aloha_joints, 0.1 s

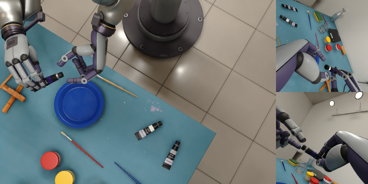R joints -2 73 59 -76 -59 45, 766 30 938, 36 79 -50, 35 38 86, 2, tips 17 39 137, 23 59 138, 5 57 137, -12 55 134. L joints -20 45 91 69 -34 38, 692 73 948, 82 -51 -25, -33 -79 52, 15, tips 17 -25 137, 25 -77 138, 6 -36 99, -11 -30 88. Camera 716 344 1683, -13 -10 -99, -61 79 0
[-0.357, 0.779, 1.591, 1.206, -0.592, 0.664, 0.14, 0.017, -0.025, 0.137, 0.025, -0.077, 0.138, 0.006, -0.036, 0.099, -0.011, -0.030, 0.088, -0.029, 1.270, 1.034, -1.318, -1.033, 0.780, 0.02, 0.017, 0.039, 0.137, 0.023, 0.059, 0.138, 0.005, 0.057, 0.137, -0.012, 0.055, 0.134]

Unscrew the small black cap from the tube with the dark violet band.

[-0.390, 0.809, 1.676, 0.975, -0.734, 0.967, 0.14, 0.017, -0.025, 0.137, 0.025, -0.077, 0.138, 0.005, -0.036, 0.099, -0.011, -0.030, 0.087, -0.029, 1.270, 1.035, -1.318, -1.033, 0.780, 0.00, 0.019, 0.064, 0.127, 0.022, 0.042, 0.130, 0.005, 0.052, 0.134, -0.012, 0.051, 0.132]
